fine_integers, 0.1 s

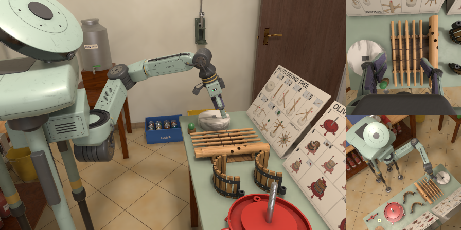R 756 125 158, 33 -8 -94, -24 -97 0, 84. Base. Camera 302 -783 648, 22 86 -45, 96 -28 -5
75589,12528,15822,30327,-3771,5327,8434,0,0,0

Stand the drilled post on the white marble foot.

74970,7239,15222,30796,-3550,3263,4842,2,16,1
